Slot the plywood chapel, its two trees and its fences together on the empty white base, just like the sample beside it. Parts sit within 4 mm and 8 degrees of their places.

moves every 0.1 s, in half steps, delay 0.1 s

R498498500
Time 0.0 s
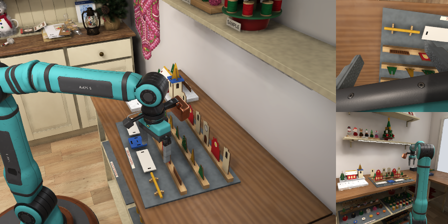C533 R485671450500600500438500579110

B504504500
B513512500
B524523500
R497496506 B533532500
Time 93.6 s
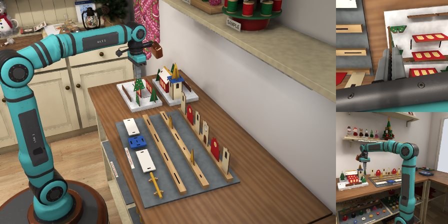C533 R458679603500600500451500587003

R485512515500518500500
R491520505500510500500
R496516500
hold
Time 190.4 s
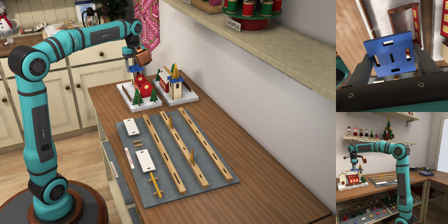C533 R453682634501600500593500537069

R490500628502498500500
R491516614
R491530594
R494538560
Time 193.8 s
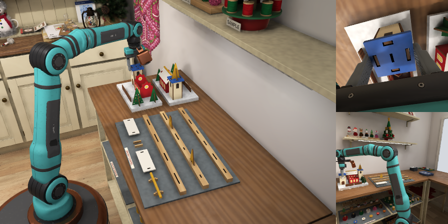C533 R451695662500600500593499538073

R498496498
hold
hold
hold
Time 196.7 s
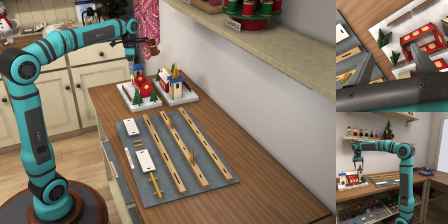C533 R450677615500600493487507599065

R499518444498456498500
R499520444498456498500
R497518443498456498500
R497522445498456498500
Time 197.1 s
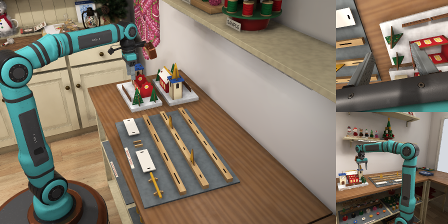C533 R450681605503600492461509592065

R499522444498456498500
R499524444498456498500
R499526446496456498500
R499528446496456498500
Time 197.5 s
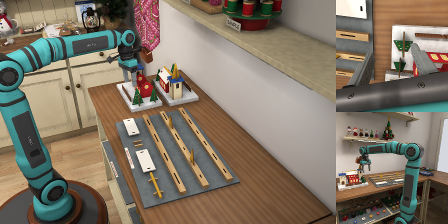C533 R450685596507599492437511577065

R499528446498456498500
R497528445498456498500
R497530443498456498500
R499530446498454498500
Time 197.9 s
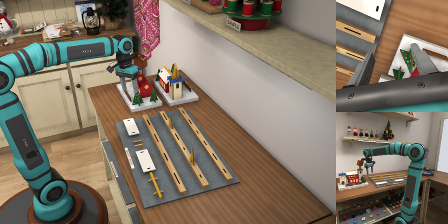C533 R450690586510599493419513557065

R499530446498454498500
R499528446500456496500
R499528446500456496500
R497528445500456496500
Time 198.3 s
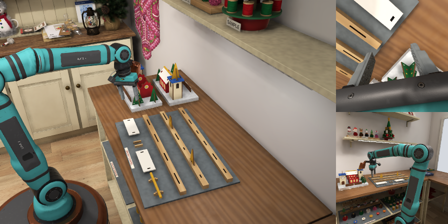C533 R450696577513599495406514532065

R497530447498456498500
R497532447498456498500
R499532448498456498500
R499534446500456496500
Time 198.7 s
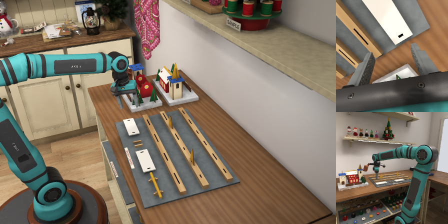C533 R450702567516599499401516505065

R497534447500456496500
R497536451500460496500
R498538462500468498500
R501536474500478500500
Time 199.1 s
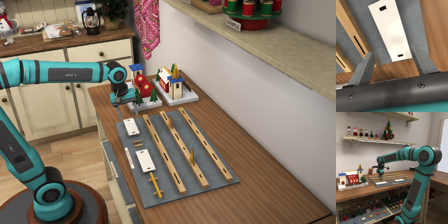C533 R449708558518598504404518479065

R501530486500488500500
R501520494
hold
hold
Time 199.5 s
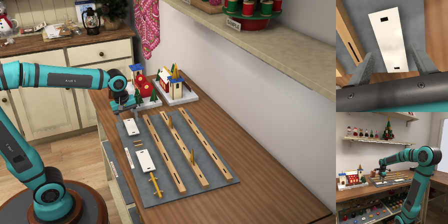C533 R450714555517598506407518469065

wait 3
R498498500
R498498502
hold
hold
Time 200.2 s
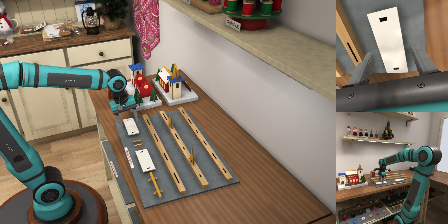C533 R450715555517598506407518469065

hold
R500508500
R502516500
R504526500
R504528500
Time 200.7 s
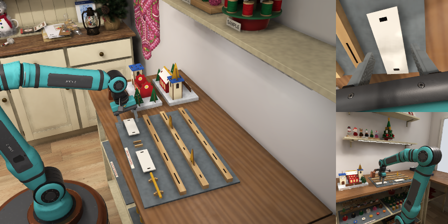C533 R450716555517598506407518469065

R502524500
R502518500
hold
hold
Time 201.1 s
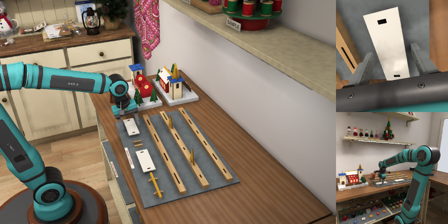C533 R451720556517598506407518469065

hold
R498498498500500500460
R498498498500500500460
R498498500500500500460
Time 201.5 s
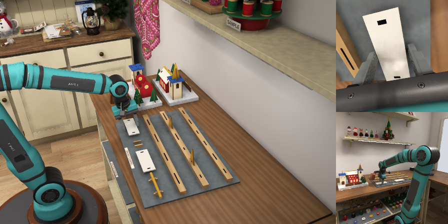C533 R451721556517598506407518469049

R498498500500500500490
R500498500500500500490
R500498498500500500490
hold
hold
R498498500
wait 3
R498484500
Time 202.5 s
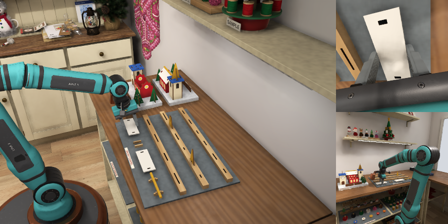C533 R451721556517598506407518469048

R498464502
R501436510500500502500
R506414523500500504500
R510400545497500510500
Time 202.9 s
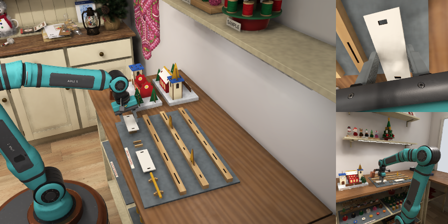C533 R451714557517598506407517469048

R516398566497498514500
R520408586494498518500
R523418597494498520500
R524428607492498521500
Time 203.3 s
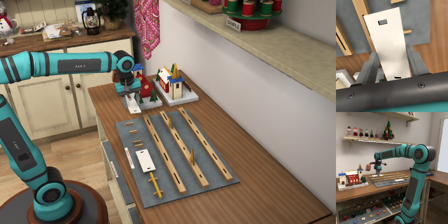C533 R454697569508600503406509468048

R523434611492496521500
R525442615492496521500
R525448617494496523500
R527454619494498523500
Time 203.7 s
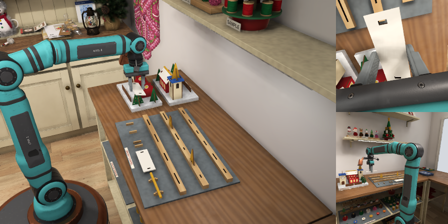C533 R459686589495600498406495466048

R526460621492498525500
R526468621492498525500
R528476623492496525500
R528486625492496525500
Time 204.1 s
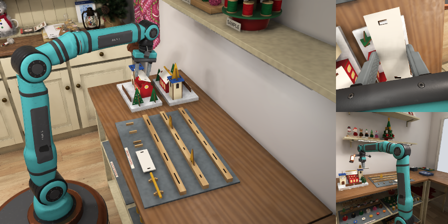C533 R464679610481598493409479465048

R528498623489496527500
R525524615487498531500
R520550600487498535500
R513574572486498537500
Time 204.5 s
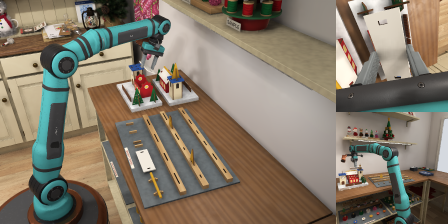C533 R469680631465592485414462465048

R504584543487498533500
R494572516492500523500
R488552501495500514500
hold
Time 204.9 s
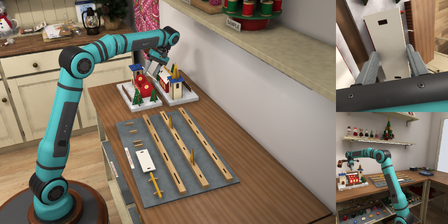C533 R470693639450584479423445468048

R494510495
hold
hold
hold
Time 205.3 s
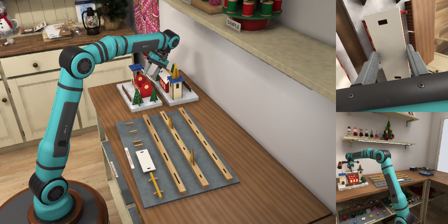C533 R469696639448582478424443468048

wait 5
R498498498
R496502496502502498500
R494506495
R492508495
R492508497502500498500
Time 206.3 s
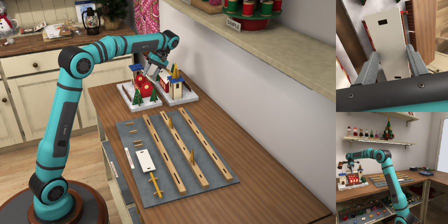C533 R468697638448583479423444469048

R490508495
R490506495500500498500
R490506495
R490506495
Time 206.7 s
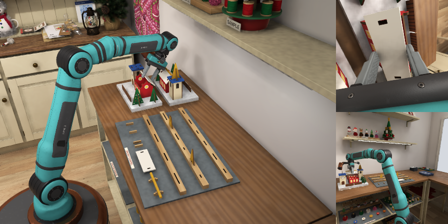C533 R467699638449583479423445468048

R490506495
R492504495
hold
hold
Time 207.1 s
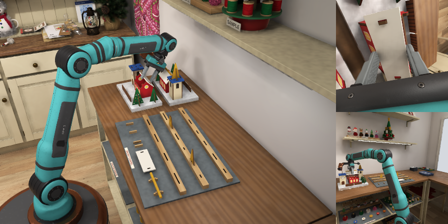C533 R465700637449583479423445468048

R498498498
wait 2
R498498498500500500510
hold
R500498498
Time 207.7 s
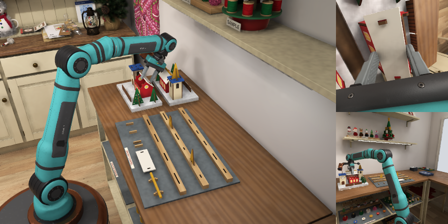C533 R465700637449583479423445468058

hold
hold
hold
R506484503
R516470506
